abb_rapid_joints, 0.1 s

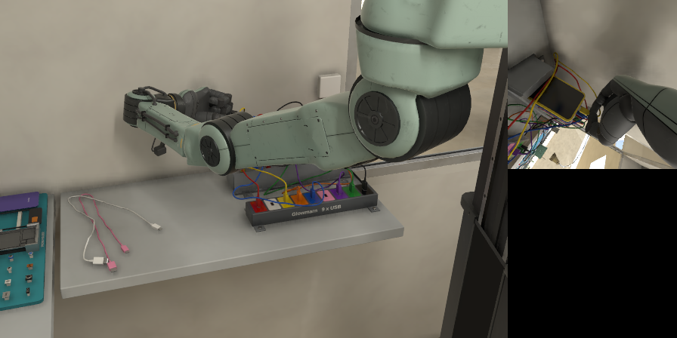R joints 52 58 32 -78 -93 5, 290 -667 1041, -98 4 -21, -3 -100 -7, 0, tips 23 50 129, 25 63 132, 8 54 76, -14 52 67. Torso joints 621. Camera 285 672 1612, -2 -88 -47, -100 2 -1
MoveAbsJ [52.0,57.9,32.3,-78.0,-92.6,4.6], vmax, fine, tool0;
g_MoveTo 0.0;
Set_thumb [22.8,49.6,129.3];
Set_index [24.9,63.2,131.8];
Set_middle [8.3,53.7,75.6];
Set_ring [-14.2,52.4,66.9];
Set_torso [621.4];

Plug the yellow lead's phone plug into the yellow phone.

MoveAbsJ [52.0,58.1,30.2,-77.8,-92.2,6.0], vmax, fine, tool0;
Set_thumb [27.8,79.1,106.4];
Set_index [31.9,35.0,106.8];
Set_middle [8.3,53.7,75.7];
Set_ring [-14.1,52.3,66.4];
